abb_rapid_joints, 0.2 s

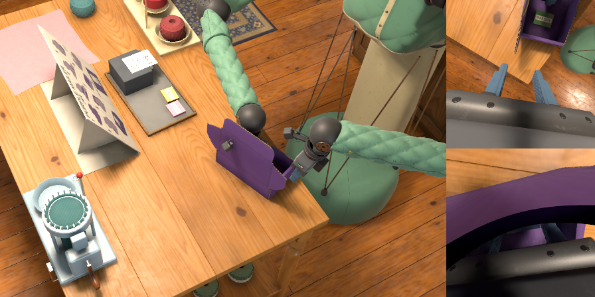R joints 54 20 -74 96 56 -95 57, 707 60 20, 0 0 -100, 22 -98 0, 61. L joints 83 61 -91 115 85 -74 -23, 707 281 214, 8 -17 -98, -98 -22 -4, 45. Torso joints 763. Base. Camera 1531 851 1641, -40 -43 -81, -79 61 6
T_ROB_R: MoveAbsJ [53.7,20.5,-73.9,96.3,56.3,-94.8,57.0], vmax, fine, tool0;
T_ROB_R: g_MoveTo 60.7;
T_ROB_L: MoveAbsJ [82.7,60.9,-90.9,115.3,85.2,-74.4,-23.3], vmax, fine, tool0;
T_ROB_L: g_MoveTo 44.8;
Set_torso [762.7];
Set_base [0.0,0.0,0.0];

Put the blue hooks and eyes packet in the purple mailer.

T_ROB_R: MoveAbsJ [54.0,20.7,-74.4,96.4,56.6,-94.5,57.2], vmax, fine, tool0;
T_ROB_R: g_MoveTo 47.9;
